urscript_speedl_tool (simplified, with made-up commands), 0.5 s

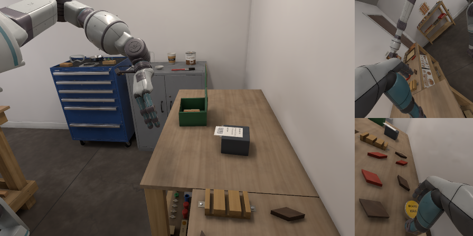R 278 526 71, 0 100 0, 56 0 83, 74, tips 21 11 153, 30 105 155, 6 105 155. L -106 346 704, 29 95 -13, -7 16 98, 119, tips 21 14 152, 30 -130 153, 6 -130 154. Base. Camera 559, -3 45 89, 100 6 0

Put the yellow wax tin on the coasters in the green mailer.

right: speedl(in_tool([0.000, 0.001, 0.011, 0.00, 0.00, 0.00]), a=5)
right: rq_move(96)
right: set_thumb([0.000, 0.000, 0.000])
right: set_index([0.000, 0.000, 0.000])
right: set_middle([0.000, 0.000, 0.000])
left: speedl(in_tool([0.000, 0.000, 0.000, 0.00, 0.00, 0.00]), a=5)
left: rq_move(0)
left: set_thumb([0.000, 0.000, 0.000])
left: set_index([0.000, 0.000, 0.000])
left: set_middle([0.000, 0.000, 0.000])
set_base([0.000, 0.000, 0.000])
